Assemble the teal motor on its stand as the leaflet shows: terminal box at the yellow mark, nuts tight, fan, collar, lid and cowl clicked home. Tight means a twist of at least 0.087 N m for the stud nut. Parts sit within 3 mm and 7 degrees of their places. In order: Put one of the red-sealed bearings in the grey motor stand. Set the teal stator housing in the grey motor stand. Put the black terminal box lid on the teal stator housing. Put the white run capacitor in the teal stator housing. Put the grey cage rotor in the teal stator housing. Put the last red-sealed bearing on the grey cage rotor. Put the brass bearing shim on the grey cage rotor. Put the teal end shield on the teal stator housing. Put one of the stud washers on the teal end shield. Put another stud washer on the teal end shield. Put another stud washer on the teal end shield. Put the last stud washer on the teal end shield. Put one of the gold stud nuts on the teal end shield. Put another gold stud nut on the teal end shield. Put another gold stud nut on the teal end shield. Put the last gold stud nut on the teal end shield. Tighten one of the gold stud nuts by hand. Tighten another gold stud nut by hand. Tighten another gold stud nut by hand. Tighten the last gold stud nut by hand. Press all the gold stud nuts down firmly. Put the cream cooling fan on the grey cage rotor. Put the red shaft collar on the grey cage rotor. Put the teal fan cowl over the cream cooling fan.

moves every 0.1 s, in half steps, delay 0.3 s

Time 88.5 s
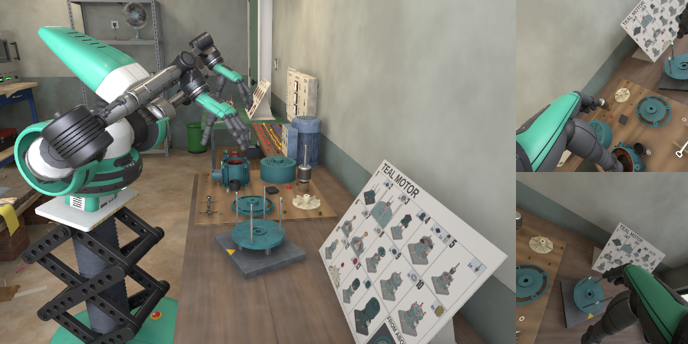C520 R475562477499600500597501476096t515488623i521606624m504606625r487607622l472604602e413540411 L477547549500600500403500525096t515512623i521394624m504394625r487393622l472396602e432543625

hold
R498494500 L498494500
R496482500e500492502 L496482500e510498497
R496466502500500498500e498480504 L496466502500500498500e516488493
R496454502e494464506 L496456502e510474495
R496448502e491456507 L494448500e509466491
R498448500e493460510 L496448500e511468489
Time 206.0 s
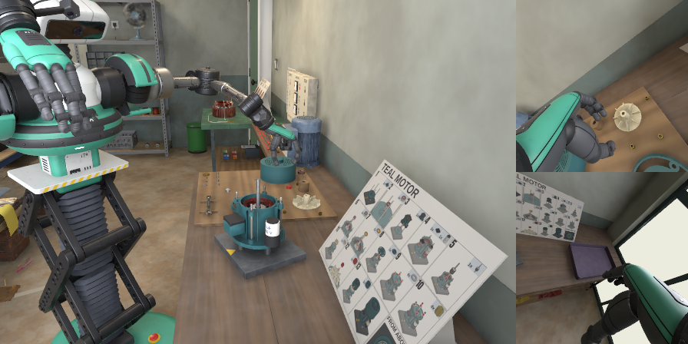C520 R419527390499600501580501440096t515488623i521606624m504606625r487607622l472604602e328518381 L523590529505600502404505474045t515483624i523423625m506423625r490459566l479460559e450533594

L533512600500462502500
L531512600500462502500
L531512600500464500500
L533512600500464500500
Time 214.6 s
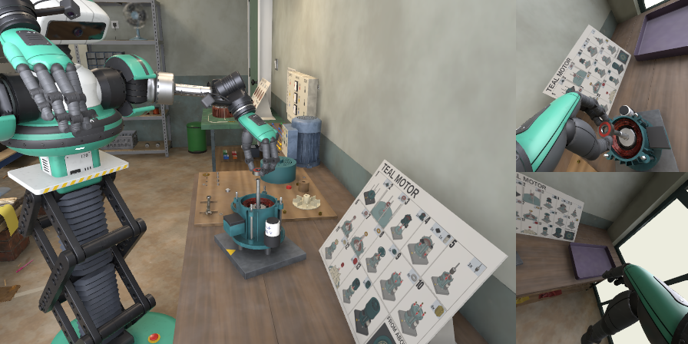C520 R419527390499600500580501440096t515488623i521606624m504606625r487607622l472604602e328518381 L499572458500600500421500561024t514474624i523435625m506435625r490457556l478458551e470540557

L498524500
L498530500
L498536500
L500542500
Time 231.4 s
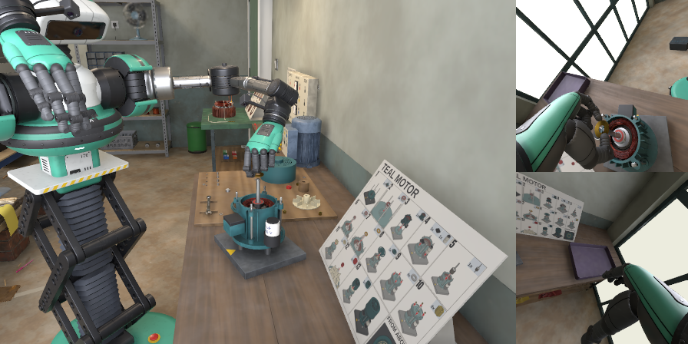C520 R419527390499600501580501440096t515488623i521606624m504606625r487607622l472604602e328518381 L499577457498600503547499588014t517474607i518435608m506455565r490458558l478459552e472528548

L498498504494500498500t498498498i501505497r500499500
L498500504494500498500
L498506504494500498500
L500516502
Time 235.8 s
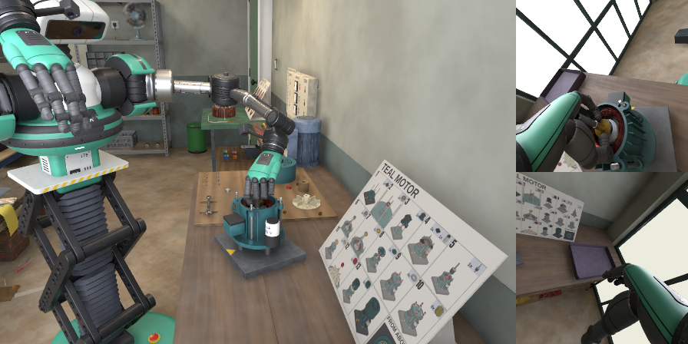C520 R419527390499600501580501440096t515488623i521606624m504606625r487607622l472604602e328518381 L499596457500600498546502589014t517474607i518434607m506455564r490458558l478459552e472535549

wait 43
Lt500499499i500502499
Lt499500500i500501500
Lt500501500i500499500
Lt500502500i500498500
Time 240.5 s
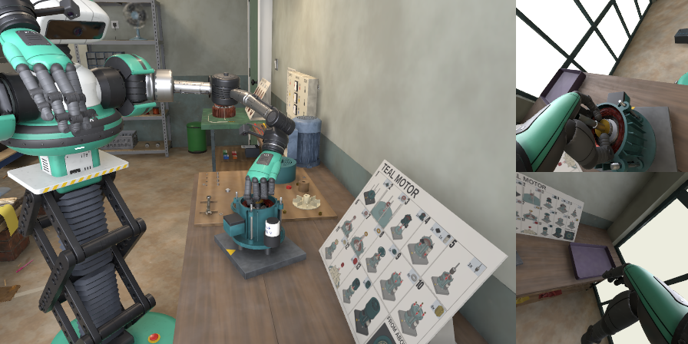C520 R419527390499600501580501440096t515488623i521606624m504606625r487607622l472604602e328518381 L499596458500600498546502589014t517474607i518434607m506455564r490458558l478459552e472535549

Lt500503500i500497500
Lt500504501i500496500
Lt499507500i499494500m500500502r500501502l500501502
Lt500504500m500501508r500502504
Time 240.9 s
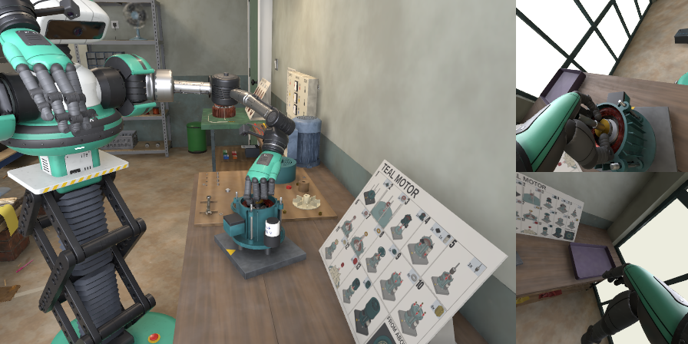C520 R419527390499600501580501440096t515488623i521606624m504606625r487607622l472604602e328518381 L499596457500600498546502589016t517474606i518433607m506455564r490458558l478459552e472535549

Lm500501509r500503504l501503504
Lm500501507r500502504l501502503
L496498504t500499500m500500507l501502503
L496482502m500499508r500500502l500500502
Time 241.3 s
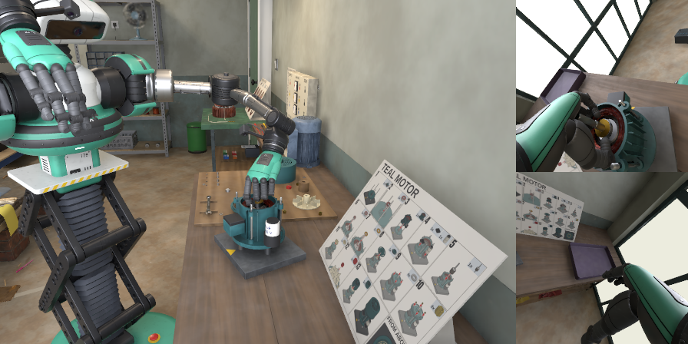C520 R419527390499600501580501440096t515488623i521606624m504606625r487607622l472604602e328518381 L499596457500600498546502589024t517480606i517427607m506456566r490459560l478460554e472535549

L496462502m500499508r500500502
L496442502l500500501
L500440500m500500503r500499502l500500501
L500450500m500500503
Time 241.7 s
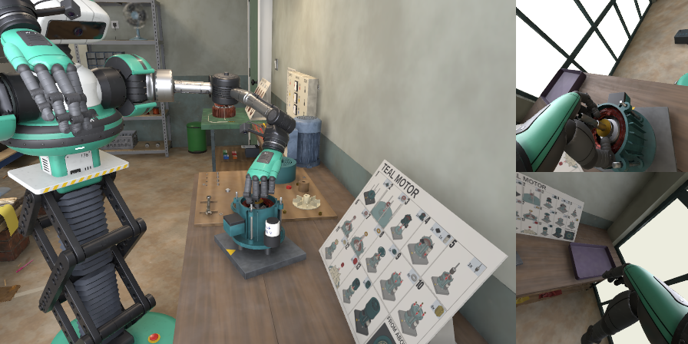C520 R420527390499600501580501440096t515488623i521606624m504606625r487607622l472604602e328518381 L499594458500600498546502589024t517480606i517427607m506456576r490461564l479462557e472535550

L500468500m500500501l501499501
L500486500m500501498
Lm500501494
Lm500501494l500500501
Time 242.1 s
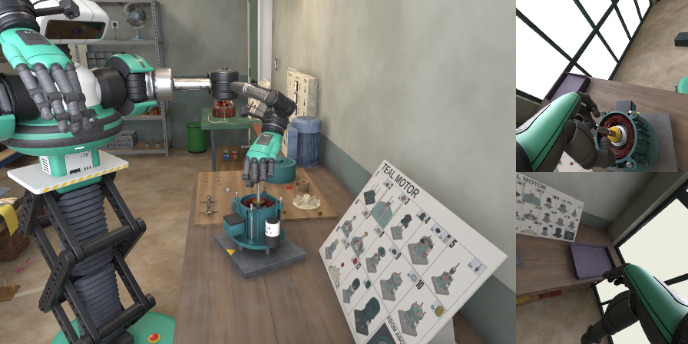C520 R419527390499600500580501440096t515488623i521606624m504606625r487607622l472604602e328518381 L499582458501600498546502589024t517479606i517427607m506456582r490460566l478462559e472531551

Lm500500495
Lt500501501i499499502m500500498
Lt501505508i500492510m500499510
Lt501516516i501480517m499488533
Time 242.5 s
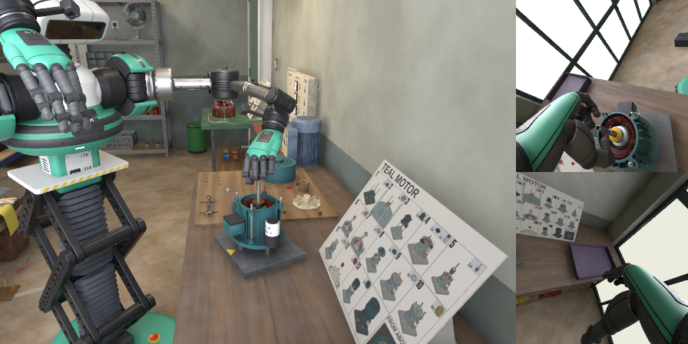C520 R419527390499600501580501440096t515488623i521606624m504606625r487607622l472604602e328518381 L499582458500600498546502589023t517479606i517427607m506457576r490460566l479461559e472531551

Lt500526516i503473514m499458548
Lt499526509i505480507m500445540
Li506491501m501447522
Lt498508498i505496499m501471502
Lm501488499
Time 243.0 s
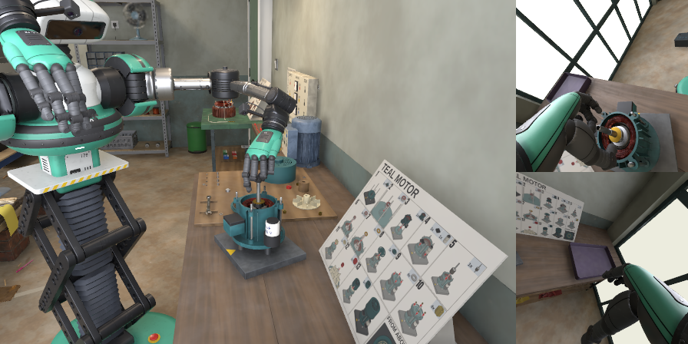C520 R419527390499600500580501440096t515488623i521606624m504606625r487607622l472604602e328518381 L499581458500600497546502589052t518494622i517406624m505449603r490460566l479461560e472531551

hold
hold
L498496502t500499501i500498500
L496482506t500487502i500504500m500506500e500488506
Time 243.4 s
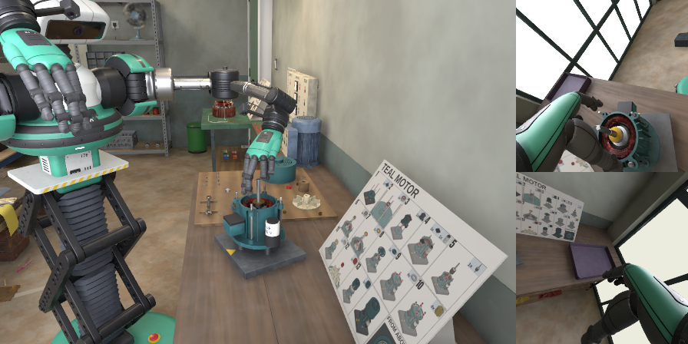C520 R419527390499600501580501440096t515488623i521606624m504606625r487607622l472604602e328518381 L499582458500600498546502589096t516511623i523397625m506396625r490460566l479461560e472531551

L491468517500504500500t500482502i500510500m500511500e497482518
L475480546500508500500t500485501i500512500m500511500e491492547
L461502574500512500500t500490500i500510500m500511500e483500573
L466522592502516500500t500496500i500511500m500511500
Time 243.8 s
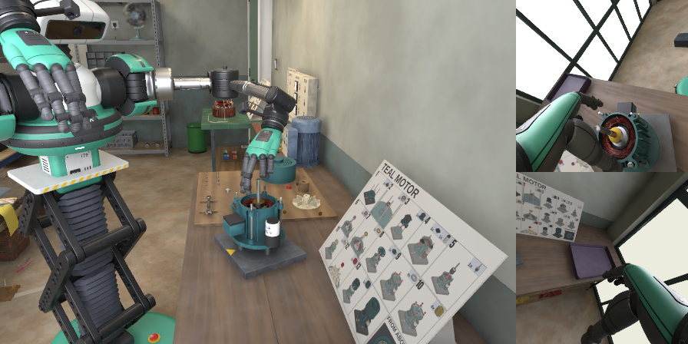C520 R419527390499600501580501440096t515488623i521606624m504606625r487607622l472604602e328518381 L498580458500600498546502589096t515510624i524398625m506395626r490460566l479461560e472530552

L477532599502516502500t500494500i500504500m500511500
L489538600502516502500i500504500m500505500
L499536600502516502500t500501500i500499500m500501500
L507536601502516502500t500497500i500503500m500502500r500500499l500500499
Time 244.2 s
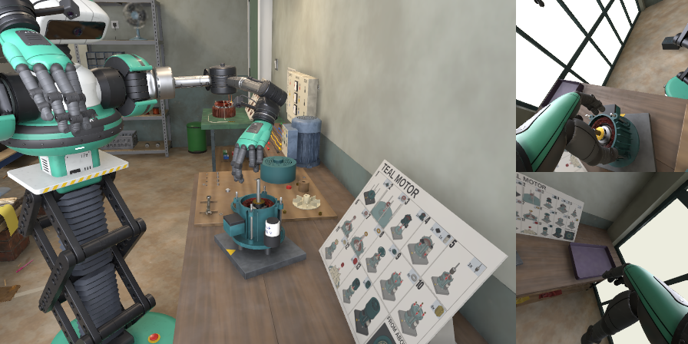C520 R419527390499600501580501440096t515488623i521606624m504606625r487607622l472604602e328518381 L492580472501600498554501584067t515493625i523413626m506410626r490460566l479461560e468529565

L511540599502516502500t500500499i500501500r501500500l500499500
L514550593502516500500t500498500m500502500r500500499l500500499
L512562585502514500500t500494499i500503499m500504499r500500498l500500498
L510574567502510500500t499500500i500501500m500501500r499500500l501500500
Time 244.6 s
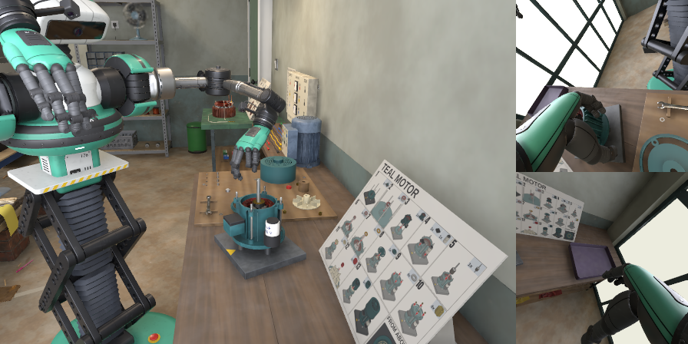C520 R419527390499600501580501440096t515488623i521606624m504606625r487607622l472604602e328518381 L491588494500600499563501577060t515490625i523416626m506415626r490460566l479461560e462532579

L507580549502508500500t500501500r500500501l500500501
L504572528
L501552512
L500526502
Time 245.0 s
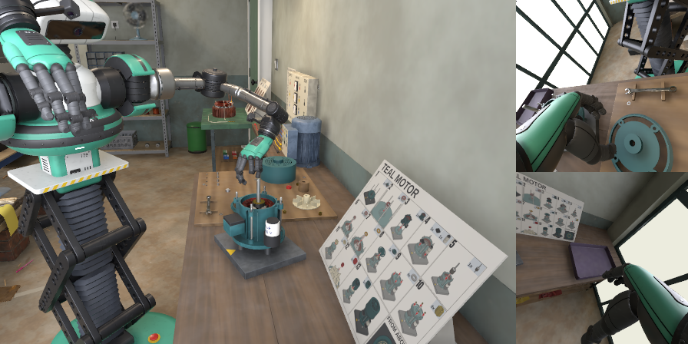C520 R419527390499600501580501440096t515488623i521606624m504606625r487607622l472604602e328518381 L494601512500600499571500571052t515486624i523419625m506419625r490460564l479461558e458535585

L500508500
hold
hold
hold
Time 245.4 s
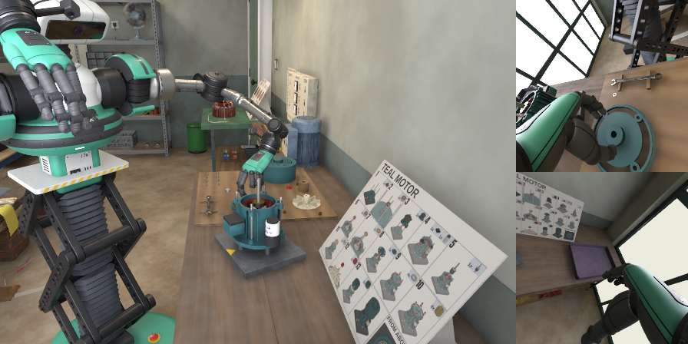C520 R419527390499600501580501440096t515488623i521606624m504606625r487607622l472604602e328518381 L495613516500600500572500569056t515489624i523418626m506418626r490460566l478461560e458537584

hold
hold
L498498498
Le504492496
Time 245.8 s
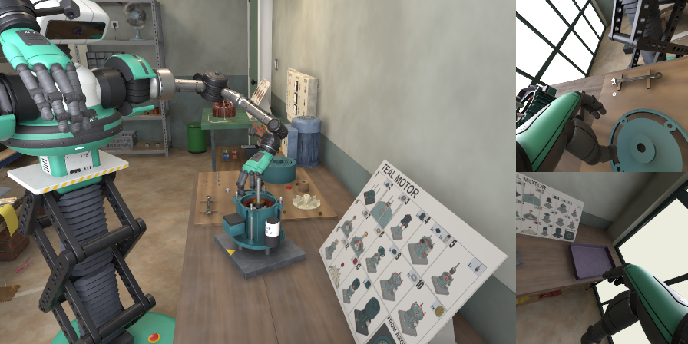C520 R419527390499600500580501440096t515488623i521606624m504606625r487607622l472604602e328518381 L495613516500600500572500569056t515489624i523418626m506418626r490460566l478461560e458537584

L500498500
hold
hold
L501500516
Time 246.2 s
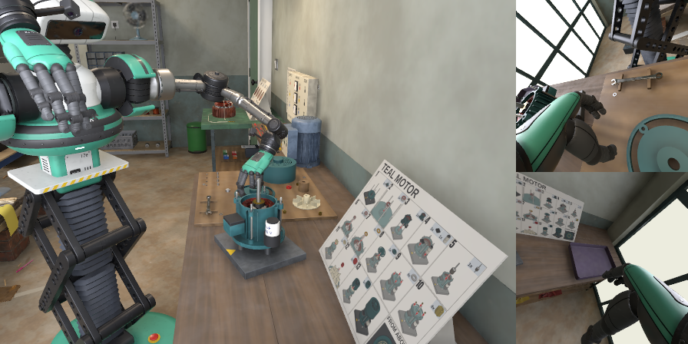C520 R419527390499600500580501440096t515488623i521606624m504606625r487607622l472604602e328518381 L494613516500600500572500569056t515489624i523418626m506418626r490460566l478461560e459536584

L504500534
L508498557
L509498573
L509500581
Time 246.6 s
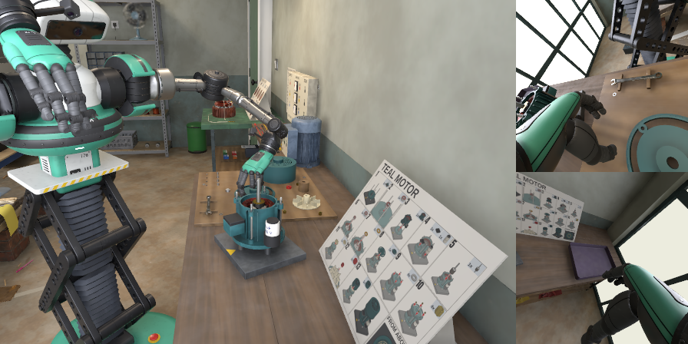C520 R419527390499600501580501440096t515488623i521606624m504606625r487607622l472604602e328518381 L495613517500600500572500569056t515489624i523418626m506418626r490460566l478461560e458536584

L511500577
L510500561
L505500542
L503500522
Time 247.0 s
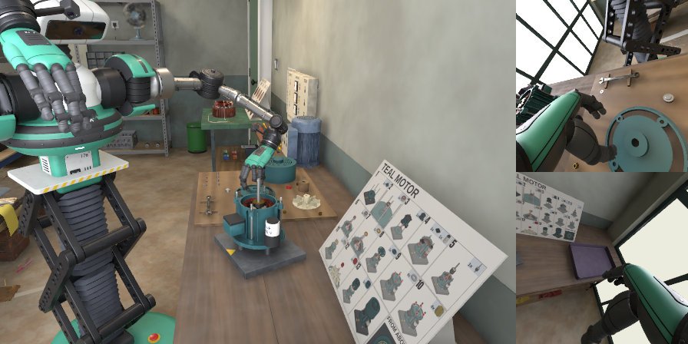C520 R419527390499600501580501440096t515488623i521606624m504606625r487607622l472604602e328518381 L496613532500600500572500569056t515489624i523418626m506418626r490460566l478461560e453535590

hold
hold
hold
L496514500
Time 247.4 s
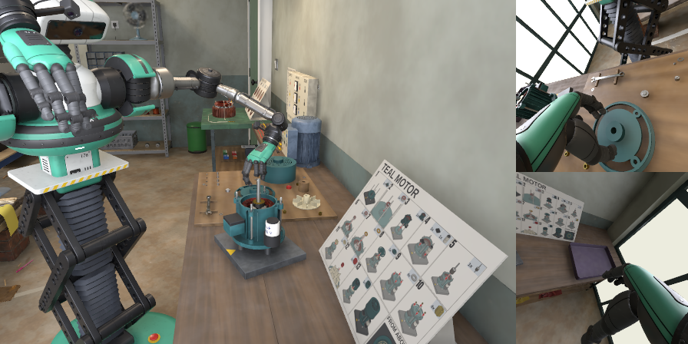C520 R419527390499600501580501440096t515488623i521606624m504606625r487607622l472604602e328518381 L498613542500600500572500569056t515489624i523418626m506418626r490460566l478461560e451534593

L494528500502500502500
L496534500
L498534500
L500528500
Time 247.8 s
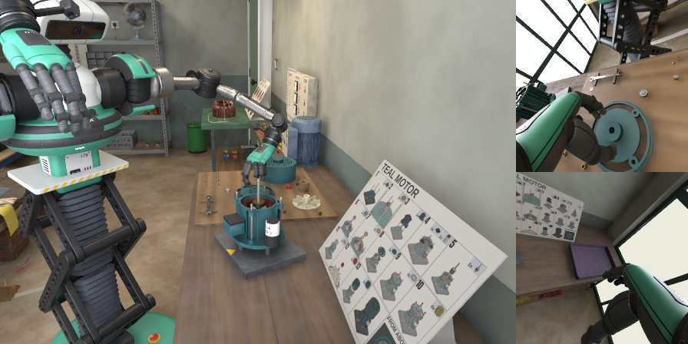C520 R419527390499600500580501440096t515488623i521606624m504606625r487607622l472604602e328518381 L497615542500600500572500569056t515489624i523418626m506418626r490460566l478461560e451535593

L500520500
hold
Lm500499500
hold
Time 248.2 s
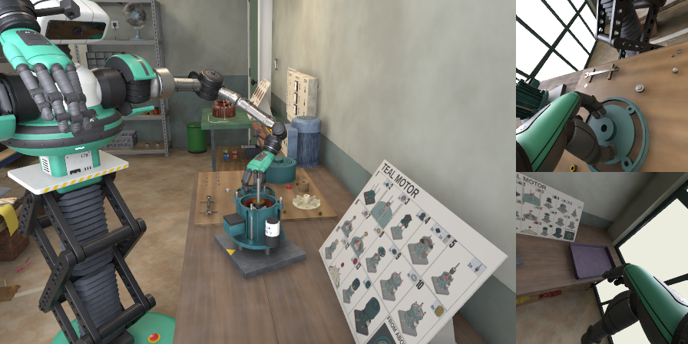C520 R419527390499600500580501440096t515488623i521606624m504606625r487607622l472604602e328518381 L497621542499600501572500569056t515489624i523418626m506418625r490460566l478461560e453536591

Lm500498500
Lt500497500i500502500m500502501
L500502502t500495500i500505500m500504501
hold
Lt500495500i500505500m500505500
L502502504t500496500i500506500m500505500
